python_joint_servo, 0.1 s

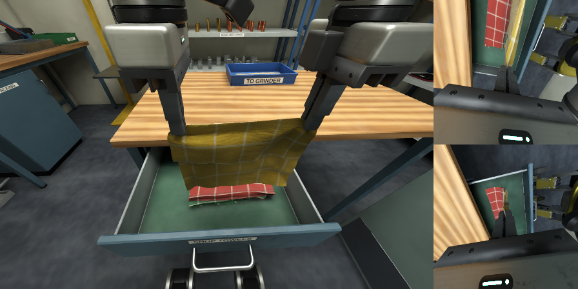R joints 135 47 -99 118 -51 98 -20, 310 -164 986, -1 0 -100, -100 -2 1, 3. L joints 132 25 -94 109 131 -91 -9, 308 47 986, -1 0 -100, -100 2 1, 3. Torso joints 237. Base. Head -3 43. Camera 123 -4 1116, 73 -4 -68, -5 -100 0
right.servo_j([2.360, 0.823, -1.719, 2.056, -0.890, 1.710, -0.353])
right.gripper.move(0.003)
left.servo_j([2.305, 0.436, -1.647, 1.895, 2.283, -1.592, -0.153])
left.gripper.move(0.003)
torso.move(0.237)
base.move(0.000, 0.000, 0.000)
head.move(-0.050, 0.751)

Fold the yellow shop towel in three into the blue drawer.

right.servo_j([2.351, 0.832, -1.724, 2.078, -0.902, 1.697, -0.343])
left.servo_j([2.295, 0.437, -1.651, 1.916, 2.272, -1.577, -0.142])
left.gripper.move(0.001)
head.move(-0.047, 0.751)
